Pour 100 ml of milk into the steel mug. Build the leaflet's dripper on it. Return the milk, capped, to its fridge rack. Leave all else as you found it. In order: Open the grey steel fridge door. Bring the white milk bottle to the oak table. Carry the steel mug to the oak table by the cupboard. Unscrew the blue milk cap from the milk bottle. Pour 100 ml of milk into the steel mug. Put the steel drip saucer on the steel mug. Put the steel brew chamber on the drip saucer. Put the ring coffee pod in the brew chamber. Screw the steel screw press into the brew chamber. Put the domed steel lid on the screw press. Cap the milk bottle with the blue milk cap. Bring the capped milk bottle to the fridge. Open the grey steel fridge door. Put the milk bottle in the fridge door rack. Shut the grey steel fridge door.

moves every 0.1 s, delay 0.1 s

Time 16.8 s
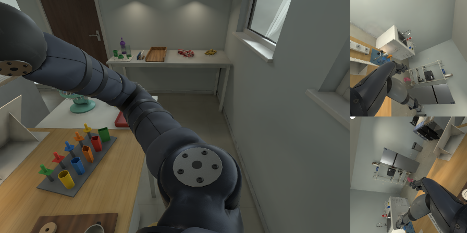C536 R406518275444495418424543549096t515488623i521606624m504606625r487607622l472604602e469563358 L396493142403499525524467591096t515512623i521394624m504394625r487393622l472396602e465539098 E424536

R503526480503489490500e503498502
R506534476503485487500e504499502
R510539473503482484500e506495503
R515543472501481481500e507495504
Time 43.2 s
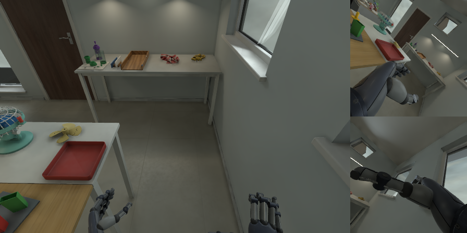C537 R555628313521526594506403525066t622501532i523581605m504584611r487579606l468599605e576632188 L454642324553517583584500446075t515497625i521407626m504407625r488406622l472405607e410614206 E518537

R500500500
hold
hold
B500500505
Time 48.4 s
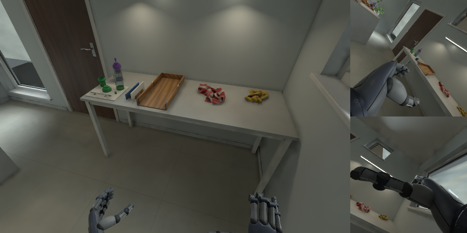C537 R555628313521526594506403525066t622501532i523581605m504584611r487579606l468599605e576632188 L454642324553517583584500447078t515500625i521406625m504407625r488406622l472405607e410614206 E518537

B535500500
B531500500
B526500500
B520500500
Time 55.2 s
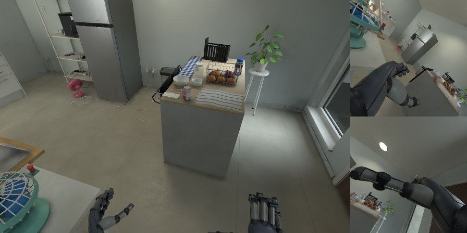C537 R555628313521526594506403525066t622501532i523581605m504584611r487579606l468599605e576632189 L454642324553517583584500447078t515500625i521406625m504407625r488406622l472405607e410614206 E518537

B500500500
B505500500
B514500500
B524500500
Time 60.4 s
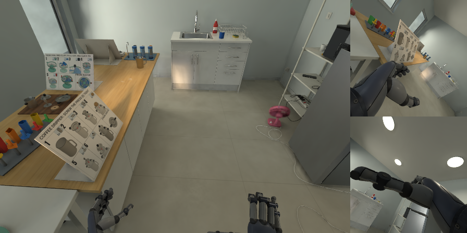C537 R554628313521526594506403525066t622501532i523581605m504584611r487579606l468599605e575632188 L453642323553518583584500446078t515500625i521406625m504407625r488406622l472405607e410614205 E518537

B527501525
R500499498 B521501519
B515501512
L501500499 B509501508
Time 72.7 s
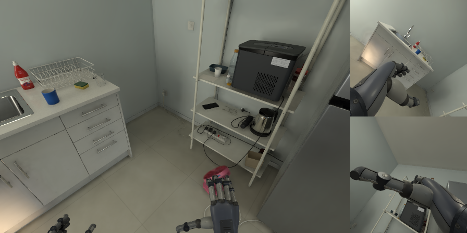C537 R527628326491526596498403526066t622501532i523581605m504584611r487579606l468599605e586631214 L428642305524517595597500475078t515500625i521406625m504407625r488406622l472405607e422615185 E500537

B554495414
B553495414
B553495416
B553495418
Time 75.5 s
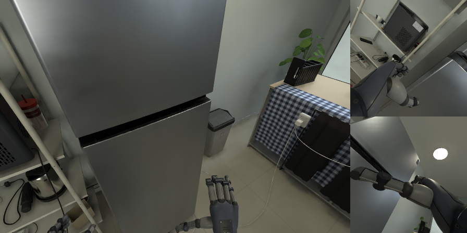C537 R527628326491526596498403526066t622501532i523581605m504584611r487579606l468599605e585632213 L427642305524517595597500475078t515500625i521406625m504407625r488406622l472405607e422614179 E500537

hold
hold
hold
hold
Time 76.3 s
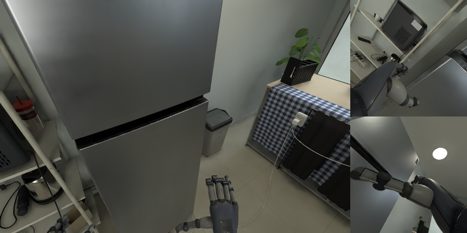C537 R527628326491526596498403526066t622501532i523581605m504584611r487579606l468599605e585632214 L427642305524517595597500475078t515500625i521406625m504407625r488406622l472405607e422614179 E500537

R500502500 L500502500
R500507500e500507500 L500507500e500507500
R500512500e500513500 L500512500e500513500
R500516500e500518500 L500517500e500518500
R500520500e500520500 L500520500e500520500
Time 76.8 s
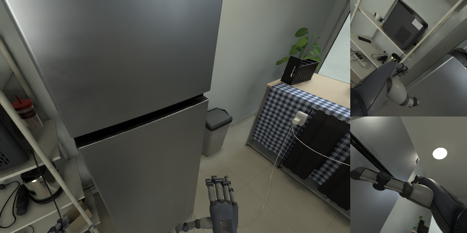C537 R527628326491526596498403526066t622501532i523581605m504584611r487579606l468599605e585632214 L427642305524517595597500475078t515500625i521406625m504407625r488406622l472405607e422614179 E500537

R500525500e500522501 L500525500e500522501
R500526500e500521501 L500526500e500522501
R500523500e500521501 L500523500e500521501
R500521500e500521500 L500520500e500521500
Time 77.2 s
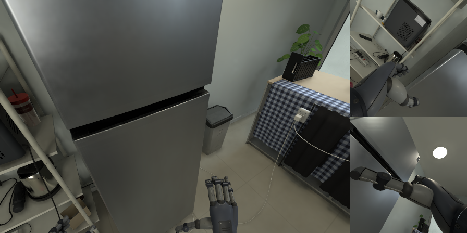C537 R527630326491526596498403525066t622501532i523581605m504584611r487579606l468599605e585633214 L427644305524517595597500475078t515500625i521406625m504407625r488406622l472405607e422616180 E500537

R500521500e500521500 L500520500e500521500
R500521500e500521500 L500521500e500521500
R500520500e500521500 L500520500e500521500
R500521500e500521500 L500521500e500521500
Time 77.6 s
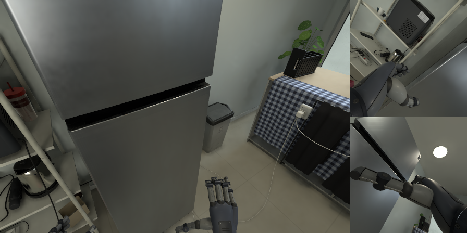C537 R527630326491526596498403525066t622501532i523581605m504584611r487579606l468599605e585633214 L427644305524517595597500475078t515500625i521406625m504407625r488406622l472405607e422616180 E500537

R500520500e500521500 L500520500e500521500
R500521500e500521500 L500521500e500521500
R500521500e500521500 L500521500e500521500
R500522500e500521500 L500522500e500521500
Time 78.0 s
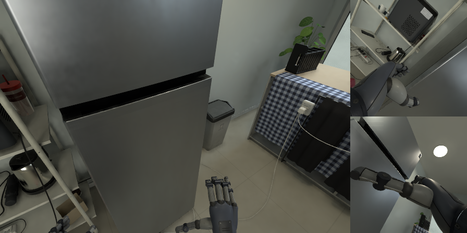C537 R527630326491526596498403526066t622501532i523581605m504584611r487579606l468599605e585633214 L427644305524517595597500475078t515500625i521406625m504407625r488406622l472405607e422616180 E500537

R500521500e500521500 L500521500e500521500
R500520500e500521500 L500521500e500521500
R500520500e500521499 L500520500e500521500
R500520500e500521499 L500520500e500521500
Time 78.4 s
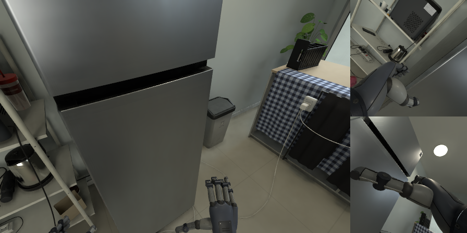C537 R527629326491526596498403525066t622501532i523581605m504584611r487579606l468599605e585633214 L427644305524517595597500475078t515500625i521406625m504407625r488406622l472405607e422616180 E500537

R500521500e500521500 L500521500e500521500
R500521500e500521500 L500520500e500521500
R500521500e500521500 L500520500e500521500
R500518500e500521499 L500518500e500520499
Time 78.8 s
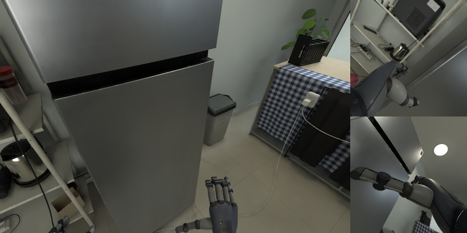C537 R527629326491526596498403525066t622501532i523581605m504584611r487579606l468599605e585633214 L427644305524517595597500475078t515500625i521406625m504407625r488406622l472405607e422616180 E500537

R500514500e499520498 L500514500e500519498
R500509500e499514498 L500509500e500513499
hold
hold
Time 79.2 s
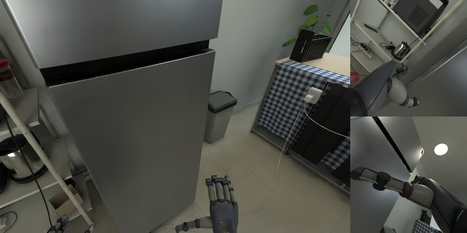C537 R527627326491526596498403525066t622501532i523581605m504584611r487579606l468599605e585632213 L427642305524517595597500475078t515500625i521406625m504407625r488406622l472405607e422614179 E500537

hold
hold
hold
B496500500
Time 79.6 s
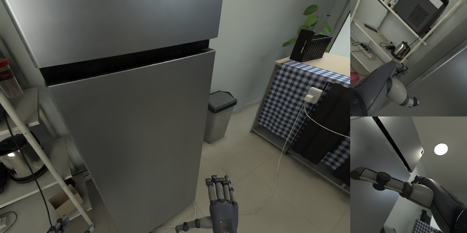C537 R527628326491526596498403526066t622501532i523581605m504584611r487579606l468599605e585632214 L427642305524517595597500475078t515500625i521406625m504407625r488406622l472405607e422614179 E500537

B484500500
B470500499
B464500497
B469500497
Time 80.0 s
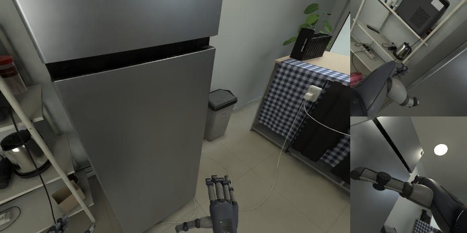C537 R527628326491525596498403525066t622501532i523581605m504584611r487579606l468599605e585632214 L427642305524517595597500475078t515500625i521406625m504407625r488406622l472405607e422614180 E500537

B483500498
hold
L500502504
hold
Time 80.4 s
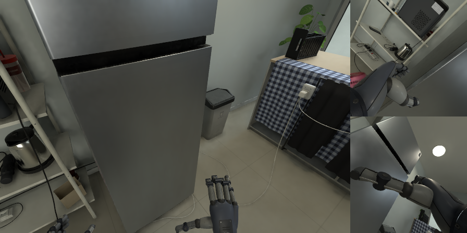C537 R527628325491526596498403526066t622501532i523581605m504584611r487579606l468599605e585632213 L427642304524518595597500475078t515500625i521406625m504407625r488406622l472405607e422614178 E500537

hold
hold
hold
hold
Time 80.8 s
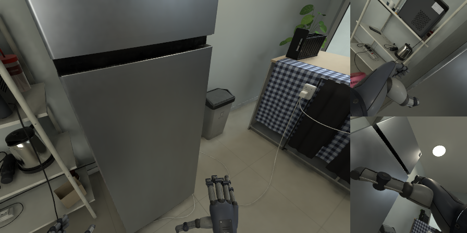C537 R527628326491526596498403526066t622501532i523581605m504584611r487579606l468599605e585632214 L427642305524517595597500475078t515500625i521406625m504407625r488406622l472405607e422614179 E500537

hold
hold
Re504499504
Re515498514
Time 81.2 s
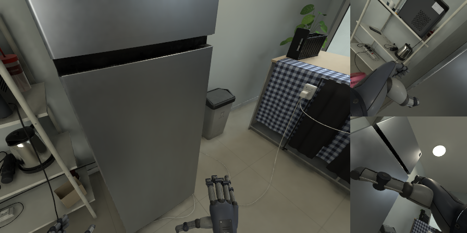C537 R526628326491526596498403526066t622501532i523581605m504584611r487579606l468599605e586632214 L427642305524517595597500475078t515500625i521406625m504407625r488406622l472405607e422614179 E500537

Re524496524
Re526494529
Re525493531
Re523492532
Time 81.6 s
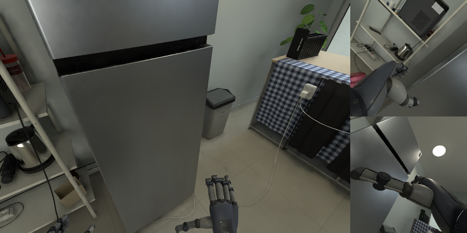C537 R526628326491525596498403525066t622501532i523581605m504584611r487579606l468599605e596629226 L427642305524517595597500475078t515500625i521406625m504407625r488406622l472405607e422614179 E500537

Re520491532
Re518490533
Re516489533
Re513488533
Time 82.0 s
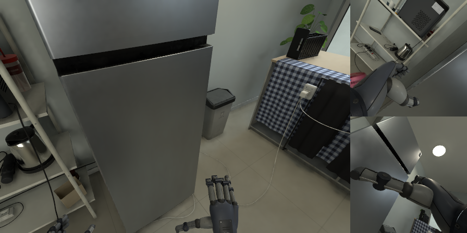C537 R527628326491525596498403525066t622501532i523581605m504584611r487579606l468599605e604625240 L427642305524517595597500475078t515500625i521406625m504407625r488406622l472405607e422614179 E500537

Re511488533
Re509488533
Re506487533
Re504487532
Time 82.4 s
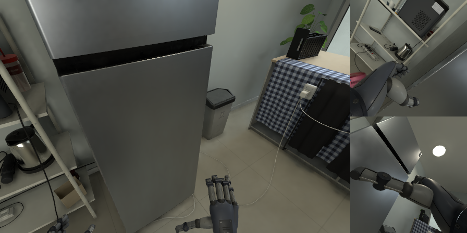C537 R527628326491525596498403525066t622501532i523581605m504584611r487579606l468599605e608620254 L427642305524517595597500475078t515500625i521406625m504407625r488406622l472405607e422614179 E500537

R496496502500501500500e499490530
R482483508501504500500e484503526
R468470513503507500500e467515523
R461464516504508500500
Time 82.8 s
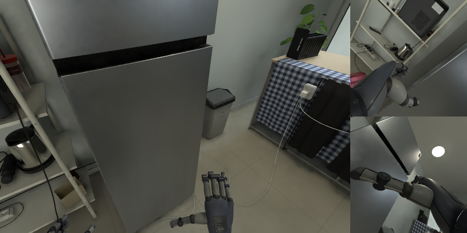C537 R520621329496523597500403523066t622501532i523581605m504584611r487579606l468599605e601620265 L427642305524517595597500475078t515500625i521406625m504407625r488406622l472405607e422614179 E500537

R460463516504508500500
R461464516504508500500
R462464516503508500500e448509523
R461463516503508500500e446503524
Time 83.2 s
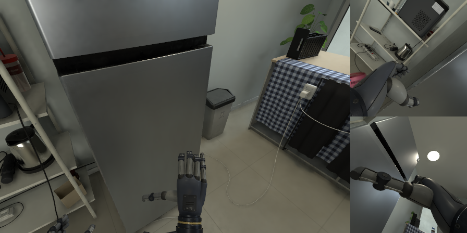C537 R503605336508518598502402518066t622501532i523581605m504584611r487579606l468599605e579627274 L427642305524517595597500475078t515500625i521406625m504407625r488406622l472405607e422614179 E500537

R461463516504507500500e447497526
R462464516504505500500e453490527
R464465516504500501500e462487525
R467466515504491501500e479485522
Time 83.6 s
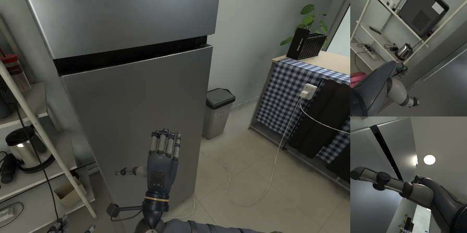C537 R487589343515513598504401512066t622501532i523581605m504584611r487579606l468599605e559623285 L427642305524517595597500475078t515500625i521406625m504407625r488406622l472405607e423614179 E500537

R469467514503484500500e494483521
R471467514503481500500e500481521
R471467515504480501500e501479522
R470468515504479500500
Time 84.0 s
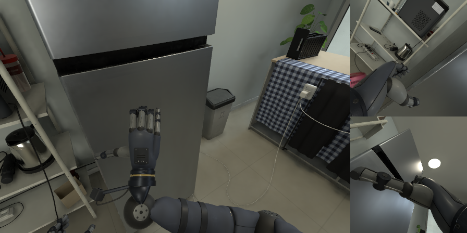C537 R473575349491507599502400508066t622501532i523581605m504584611r487579606l468599605e556616294 L427642305524517595597500475078t515500625i521406625m504407625r488406622l472405607e422614179 E500537

R469468515503479500500
R470468515503480500500
R470467515504480501500
R470468516504480500500
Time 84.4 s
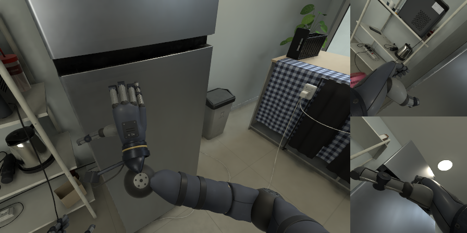C537 R458561355463502593500400503066t622501532i523581605m504584611r487579606l468599605e555605303 L427642305524517595597500475078t515500625i521406625m504407625r488406622l472405607e422614179 E500537

R473471515503481500500e497471519
R484483508501488500500e499481512
R495494502
hold
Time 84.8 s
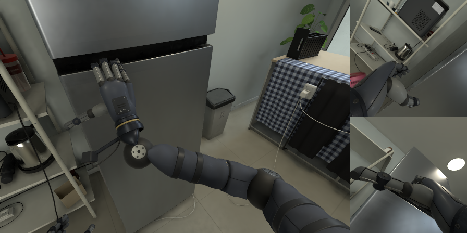C537 R450552359447500585500400500066t622501532i523581605m504584611r487579606l468599605e554597308 L427642305524517595597500475078t515500625i521406625m504407625r488406622l472405607e422614179 E500537

hold
hold
R499501502
R494501513
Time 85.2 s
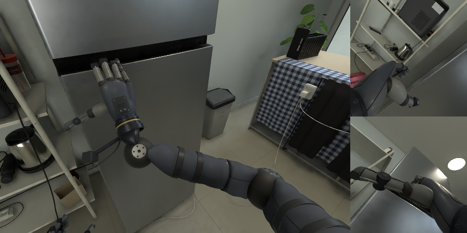C537 R450553359447500585500400500066t622501532i523581605m504584611r487579606l468599605e554597308 L427642305524517595597500475078t515500625i521406625m504407625r488406622l472405607e422614179 E500537

R488501524
R485501529e485479509
R484501527e487470512
R486500526e486466512
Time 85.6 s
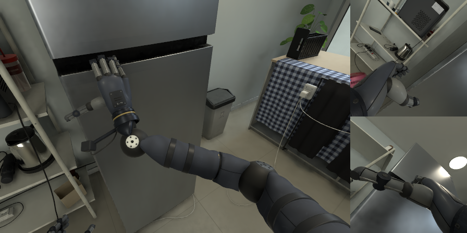C537 R444553370447500585500400500066t622501532i523581605m504584611r487579606l468599605e548589311 L427642305524517595597500475078t515500625i521406625m504407625r488406622l472405607e423614179 E500537

R486501523e484470509
R490504517500500500500e487479505
R494508510e492489502
R498509504e496495501
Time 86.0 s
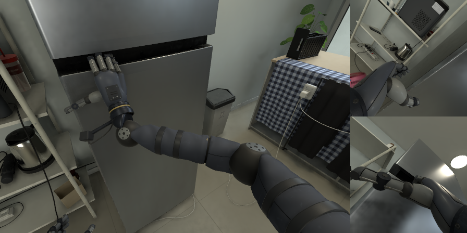C537 R440555378447499585500400499066t622501532i523581605m504584611r487579606l468599605e542580314 L427642305524517595597500475078t515500625i521406625m504407625r488406622l472405607e423614179 E500537

R500510501e500499500
R500507500e500499500
R500503500500500500500
Rl500501499
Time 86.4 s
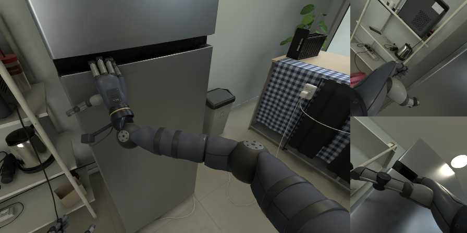C537 R439557378447500585500400500066t622501532i523581605m504584611r487579606l468600604e542579314 L427642305524517595597500475078t515500625i521406625m504407625r488406622l472405607e422614179 E500537

Rl500502499
R501502499
R502503497
R504503494
R507502490500499501500r500498499l500499501
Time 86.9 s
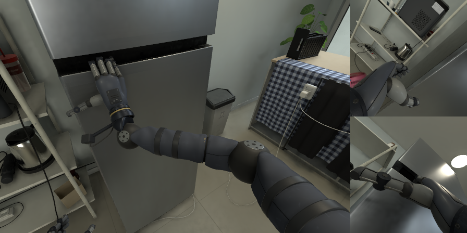C537 R440558378447500585500400500067t622501532i523582606m504584611r487580607l468602603e543580314 L427642305524517595597500475078t515500625i521406625m504407625r488406622l472405607e423614179 E500537

R510501485500497501500i500498499l500497501
R515501477501495501500r500497498l501496502
R522500468502493502500l500497502
R531500459502491502500l500495502e542506500
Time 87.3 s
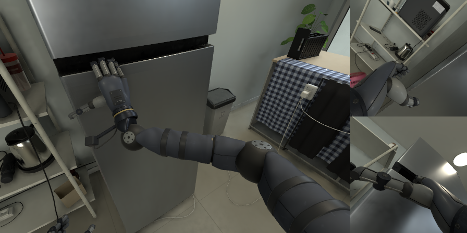C537 R445558371441503581498400502068t622501532i523584607m504584611r486583608l468600604e553580314 L428643304525518595597499475078t515500625i521406625m504407625r488406622l472405607e424614178 E500537

R536500456502489502500e549504498
R533502463502488502500l501496502e547501496 L501499500
R529505469501487501500l500503499e544499494
R528505471500487501500l500507496
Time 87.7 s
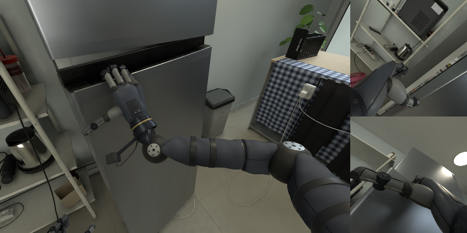C537 R456557358431500572500400500066t622501532i523581605m504584611r487579606l468597606e571580314 L427642305524517595597500475078t515500625i521406625m504407625r488406622l472405607e422614180 E500537

R532503470500487501500l500508496
R536502469500487501500l501506496
R538502470500487501500l501504498e545494483
R539501473500488501500l501500500e545491480 L500500499
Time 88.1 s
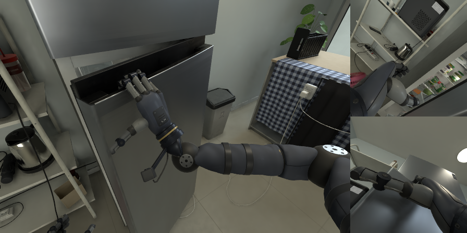C537 R470558345419500558500400500066t622501532i523581605m504584611r486580606l468604602e591578308 L427642305524517595597500475078t515500625i521406625m504407625r488406622l472405607e422614179 E500537

R539501476500488500500l500497502e544490477
R540501478500488500500l500497502e542487475
R541501480500488500500
R542500481500489501500
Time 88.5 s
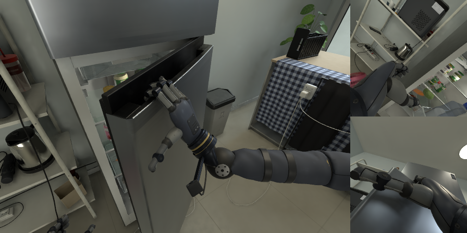C537 R487558335410500544500400500066t622501532i523580605m504584611r486579606l468604602e609573297 L427642305524517595597500475078t515500625i521406625m504407625r488406622l472405607e422614179 E500537

R543501483500491501500
R544501484500492500500
R544501486500492500500e530483466
R545501488500492501500r500499500e525484467
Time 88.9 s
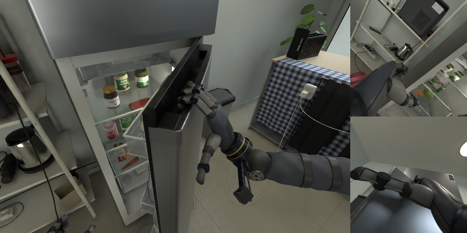C537 R505558328405500532500400500066t622501532i523580605m504584611r486579606l468604603e623567283 L427642305524517595597500475078t515500625i521406625m504407625r488406622l472405607e422614179 E500537

R545501491500493501500e522487467
R545501493500493500500l501499500e519490467
R545500495500493500500e516492469
R546501497500492500500e512492474
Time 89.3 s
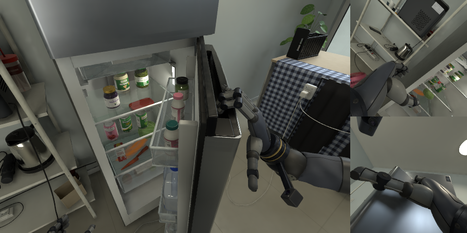C537 R524559324402500522500400500066t622501532i523580605m504584611r486579606l468603603e632562269 L427642305524517595597500475078t515500625i521406625m504407625r488406622l472405607e422614179 E500537

R546501499500492501500
R546501501500493501500
R546502502500493501500r501499499
R546502504500493501500
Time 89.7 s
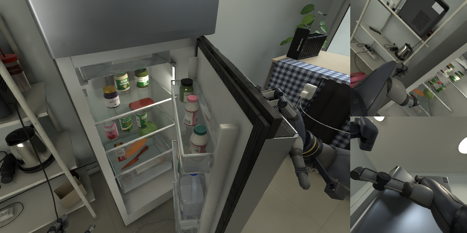C537 R544558324401500511500400500066t622501532i523580605m504584611r486579607l468602603e635560261 L427642305524517595597500475078t515500625i521406625m504407625r488406622l472405607e423614179 E500537

R545502507499493500500r500498499
R542501508499494500500
R538501508500494501500
R532502508500495501500
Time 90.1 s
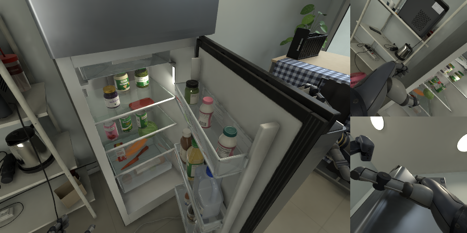C537 R562558327400501502499400500066t622501532i523580605m504584611r486578606l468602603e636560260 L427642305524517595597500475078t515500625i521406625m504407625r488406622l472405607e422614179 E500537

R527502508500496501500e497499510
R522502507499496501500e497498510
R518501506499497501500
R513501505500498500500
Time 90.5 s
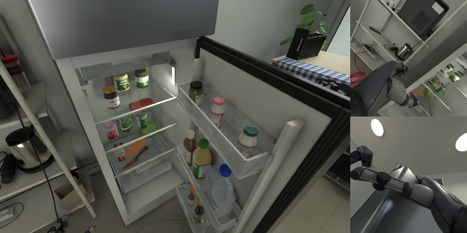C537 R573558330400500495500400500066t622501532i523580605m504584611r486578606l468602603e635560264 L427642305524517595597500475078t515500625i521406625m504407625r488406622l472405607e423614179 E500537

R510502503
R505502502500499501500
hold
hold
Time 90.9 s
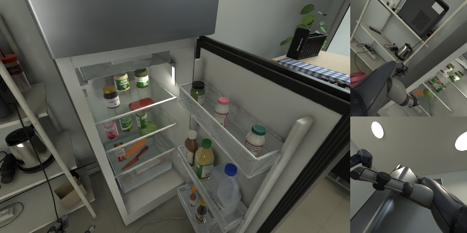C537 R577558331400500493500400499066t622501532i523580605m504584611r486578606l468602603e634560266 L427642305524517595597500475078t515500625i521406625m504407625r488406622l472405607e422614179 E500537

L519501507500505500500
L539502514500511500500
L547502517500514500500
L547502517500514500500
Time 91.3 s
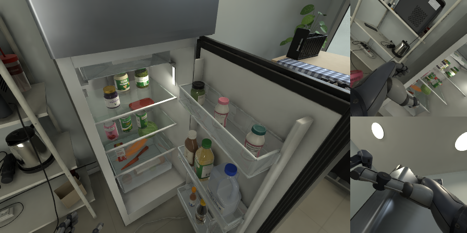C537 R576558331400500493500400499066t622501532i523580605m504584611r486578606l468602603e634560266 L438643309534517592594500466078t515500625i521406625m504407625r488406622l472405607e424618183 E500537

L547502516500513500500
L547502516500513500500
L546502517500514500500
L546502517500514500500
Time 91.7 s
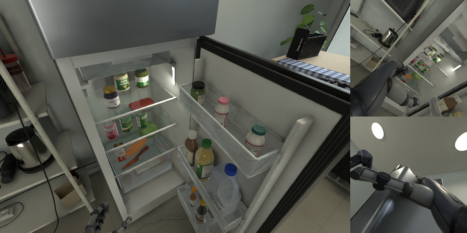C537 R576558331400500493500400499066t622501532i523580605m504584611r486578606l468602603e634560266 L459644316551517584585500448078t515500625i521406625m504407625r488406622l472405607e427625191 E500537

Rl501501499 L546503517500514500500
L547502517500514500500
L547502517500513501500
L546502517499513501500
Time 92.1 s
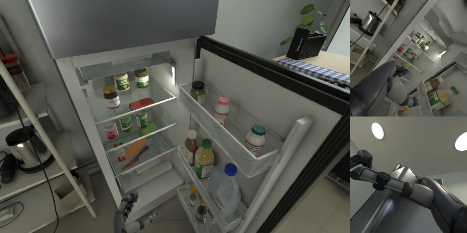C537 R576558331400500493500400499066t622501532i523580605m504584611r487578606l469602603e634560266 L480645323567517572573500432078t515500625i521406625m504407625r488406622l472405607e430632203 E500537

L546503517499514500500
Rr500500499 L546503517500514500500
L547503517500513500500
L547502517500513500500
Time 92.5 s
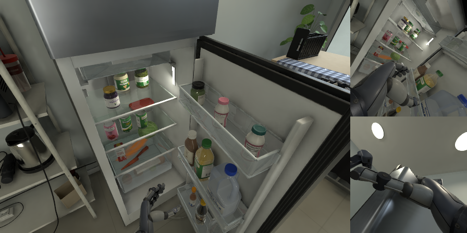C537 R576558331400500493500400499066t622501532i523580605m504584611r487578606l469602603e634560266 L500646330580517558558500419078t515500625i521406625m504407625r488406622l472405607e431637220 E500537

L546502517500514501500
L543503516499513501500
L527502510499508500500
hold
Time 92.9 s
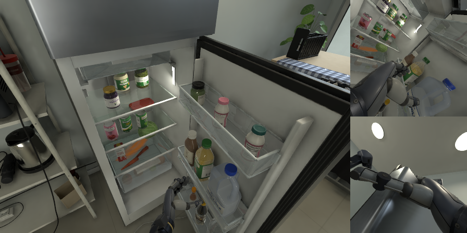C537 R576558331400500493500400499066t622501532i523580605m504584611r487578605l469602603e634560265 L520646336589517542542500409078t515500625i521406625m504407625r488406622l472405607e432639237 E500537

R500501499
L499500500
L501501501
L510505505
